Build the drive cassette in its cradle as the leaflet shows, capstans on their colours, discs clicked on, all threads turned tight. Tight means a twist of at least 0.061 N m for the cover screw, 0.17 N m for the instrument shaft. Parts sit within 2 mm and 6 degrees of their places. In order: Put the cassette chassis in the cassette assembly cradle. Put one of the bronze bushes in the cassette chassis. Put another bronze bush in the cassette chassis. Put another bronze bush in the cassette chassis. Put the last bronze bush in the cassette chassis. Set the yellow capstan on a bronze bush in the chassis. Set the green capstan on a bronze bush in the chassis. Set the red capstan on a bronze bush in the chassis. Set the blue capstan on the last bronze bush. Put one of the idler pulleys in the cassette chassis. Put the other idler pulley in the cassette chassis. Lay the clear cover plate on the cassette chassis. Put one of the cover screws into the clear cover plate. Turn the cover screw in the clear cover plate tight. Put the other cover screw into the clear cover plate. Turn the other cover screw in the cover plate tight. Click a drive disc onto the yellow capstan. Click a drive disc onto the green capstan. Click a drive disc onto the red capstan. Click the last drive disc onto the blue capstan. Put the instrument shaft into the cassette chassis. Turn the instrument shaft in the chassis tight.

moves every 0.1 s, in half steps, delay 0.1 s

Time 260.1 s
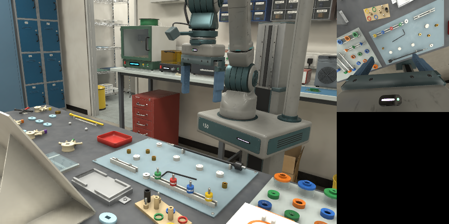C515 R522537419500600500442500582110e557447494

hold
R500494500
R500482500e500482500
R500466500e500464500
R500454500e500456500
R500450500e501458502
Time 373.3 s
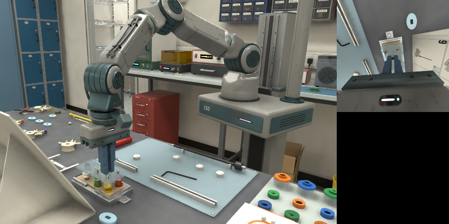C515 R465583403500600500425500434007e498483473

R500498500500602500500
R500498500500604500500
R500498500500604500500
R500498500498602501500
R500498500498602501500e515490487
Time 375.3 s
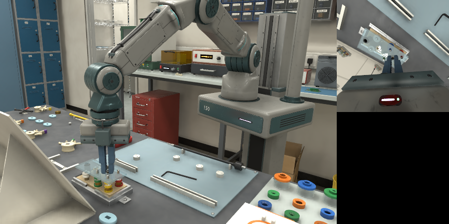C515 R465583403500600500600500493007e522478452

hold
hold
R499498503501500502500
hold
hold
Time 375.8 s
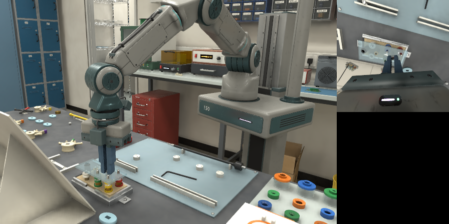C515 R465583403500600500594500466007e523478450

R500498500502456499510
R500498500502412499508
R501496502500396500500
R502496499500396500500
R500498500500398500500
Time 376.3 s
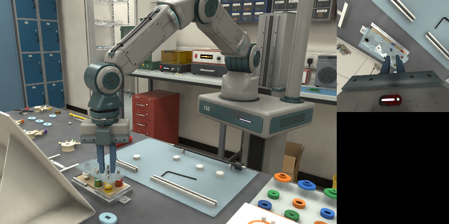C515 R465583403500600500598500517015e520477453

R500502500500398500500
R500500500500398500500
R500500500501398502500e474500524
R500500500500398500500
R499500503500398500500
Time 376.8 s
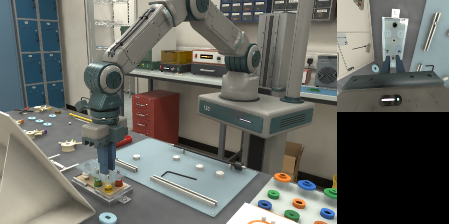C515 R465583403500600500541500591015e514476459

R501500502500398500500
R500498500502398499500
R500500500502398499500
R500500500500398500500
R500500500500398500500
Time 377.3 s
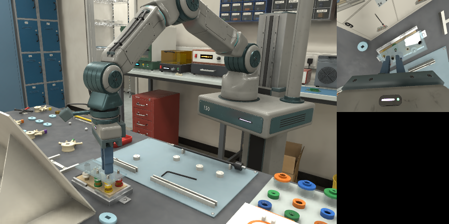C515 R465582403500600500447500585015e508478464

R500500500500398500500
R500500500500398500500
R501500502500396500500
R500500500500396500500e478514522
R498502501501398502500
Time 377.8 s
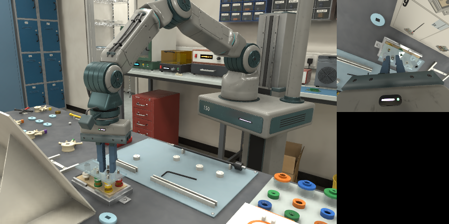C515 R465582403500600500400500503015e503480470

R498502501501398502500
R502500499500398500500
R500500500500398500500
R500500500500398500500
R500502500502398499500e481520520
